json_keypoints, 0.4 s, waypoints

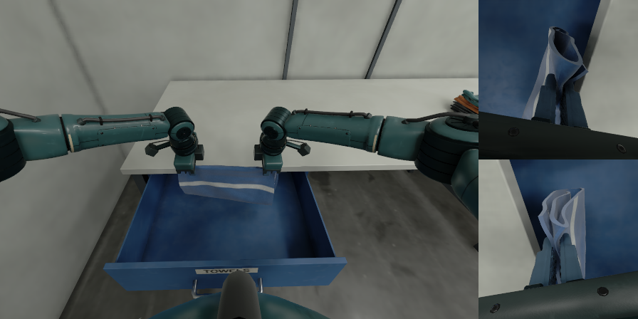R 580 -85 870, 24 2 -97, -97 -3 -24, 7. L 579 146 873, 26 2 -97, 97 1 26, 7. Base. Head 0 42. Camera 113 0 1334, 74 0 -67, 0 -100 0
{"right": {"points": [550.9, -86.7, 986.5, 592.8, -84.3, 873.3, 566.6, -85.1, 866.8]}, "left": {"points": [548.0, 143.5, 988.6, 591.8, 146.1, 876.1, 565.5, 145.9, 869.1]}, "base": [0.0, 0.0, 0.000], "head": [0.000, 0.731]}

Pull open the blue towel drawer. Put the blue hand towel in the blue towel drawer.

{"right": {"points": [553.1, -87.3, 933.9, 593.1, -85.2, 820.1, 569.6, -85.8, 814.4]}, "left": {"points": [550.8, 143.4, 936.5, 593.1, 146.0, 823.6, 569.5, 145.9, 817.4]}, "base": [0.2, 0.0, 0.000], "head": [0.000, 0.729]}
